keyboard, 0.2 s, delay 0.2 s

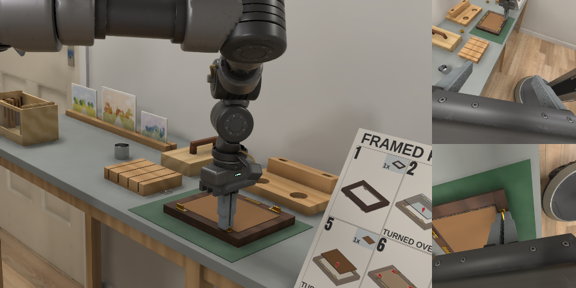R 41 489 1104, 0 100 0, -72 0 -69, 4. L -492 223 1402, 71 58 -40, -54 9 -84, 110. Camera 525, 1 29 96, 100 -4 0

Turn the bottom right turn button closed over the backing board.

R> d2 f2 w2 q13 x3
